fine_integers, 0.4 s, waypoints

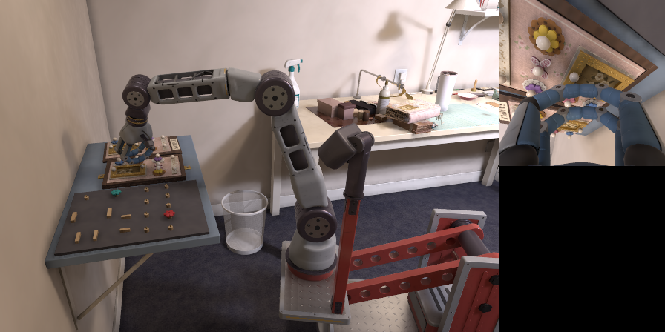R 869 -20 871, 27 -21 -94, 64 76 1, 0, tips 19 -7 130, 18 4 130, -18 5 130, -18 -5 130. Base. Camera 387 1019 1382, 9 -89 -44, -99 -11 0
86854,-1968,87105,9658,26389,-1528,0,1862,-658,12974,1842,361,12969,-1842,527,12986,-1842,-513,12951,0,0,0

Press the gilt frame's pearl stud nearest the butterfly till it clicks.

85600,-2467,85529,9669,26419,-1552,0,1863,-666,12874,1842,262,12868,-1842,328,12892,-1842,-415,12855,-9,-2,0
